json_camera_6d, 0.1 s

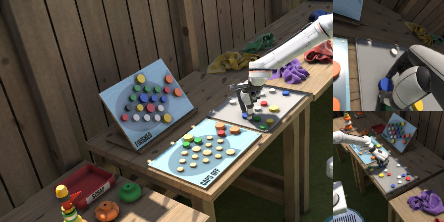R 351 11 1804, 16 86 48, -20 -45 87, 18, tips 21 39 176, 21 94 177, 9 61 93, -14 58 83, -30 58 75. Base. Camera 1764, -16 -87 -47
{"arm": {"position": [0.351, 0.011, 1.804], "rotation": [-0.968, 0.232, -0.097, -0.195, -0.450, 0.871], "gripper": 0.018, "thumb": [0.021, 0.039, 0.176], "index": [0.021, 0.094, 0.177], "middle": [0.009, 0.061, 0.093], "ring": [-0.014, 0.058, 0.083], "little": [-0.030, 0.058, 0.075]}, "base": [0.000, 0.000, 0.000]}

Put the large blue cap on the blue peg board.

{"arm": {"position": [0.348, -0.001, 1.797], "rotation": [-0.968, 0.232, -0.096, -0.194, -0.450, 0.872], "gripper": 0.003, "thumb": [0.022, 0.048, 0.174], "index": [0.022, 0.085, 0.175], "middle": [0.009, 0.062, 0.091], "ring": [-0.014, 0.059, 0.081], "little": [-0.030, 0.059, 0.073]}, "base": [0.000, 0.000, 0.000]}
